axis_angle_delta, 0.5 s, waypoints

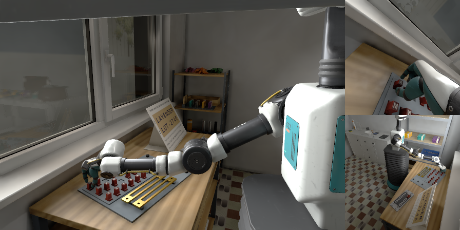R 755 -217 44, 18 -8 -98, 89 -40 20, 15, tips 15 26 125, 15 68 126, 6 43 74, -10 40 66, -21 39 59. Base. Camera 280 516 544, 17 -95 -25, -98 -18 2

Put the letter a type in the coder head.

position: 0.1 0.1 -1.2; rotation: 0.03 -1.00 0.08 0.5; gripper: 0.2; thumb: 0.0 0.7 0.0; index: 0.1 -1.0 0.0; middle: 0.0 0.0 -0.1; ring: 0.0 0.0 0.0; little: 0.0 0.0 0.0
base: 0.0 0.0 0.0
